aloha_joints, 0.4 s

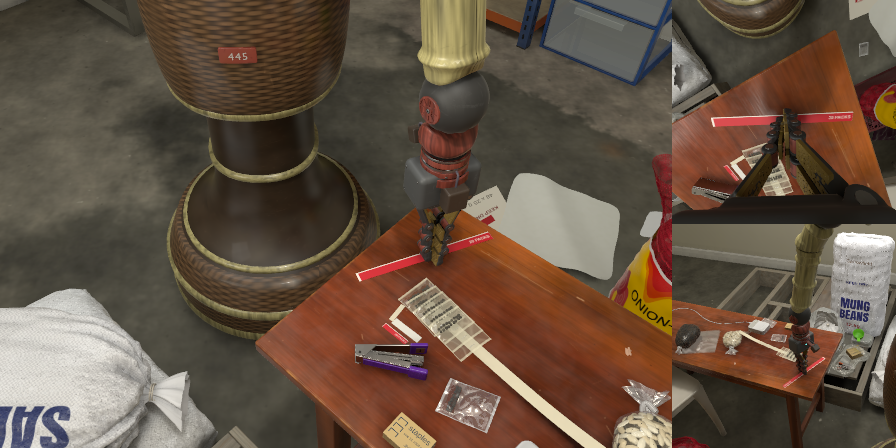R joints -34 46 42 79 0 11 14, 459 295 18, 1 1 -100, -34 94 0, 0. Torso joints 194. Camera 1052 140 731, -67 1 -74, 3 100 -1
[-0.600, 0.809, 0.739, 1.380, 0.006, 0.199, 0.248, 0.00, 0.194]

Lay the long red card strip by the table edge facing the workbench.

[-0.556, 0.804, 0.752, 1.403, -0.016, 0.170, -0.073, 0.00, 0.194]
